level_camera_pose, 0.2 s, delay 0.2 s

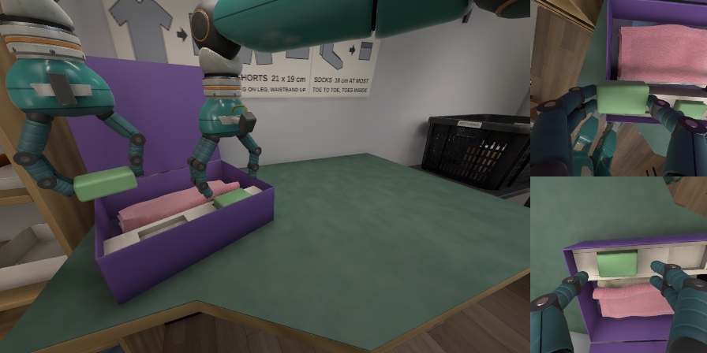R -68 152 325, 0 100 0, -77 0 -64, 87, tips 0 -52 145, 12 52 146, -12 53 146. L -249 111 252, 0 100 1, 75 0 67, 65, tips 0 46 146, 12 -36 147, -12 -36 147. Base. Head 0 24. Camera 269, 0 41 91, 100 0 0
R483538331500600500423500436087t500500500i500500500m500500500 L438528313500600501575500567065t500500500i500500500m500500500 B500500500 E500500

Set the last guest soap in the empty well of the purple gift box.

R501527332500600500423500436087t500499500m500499500 L441528313500600501575500567050t500486499i500511499m500510499
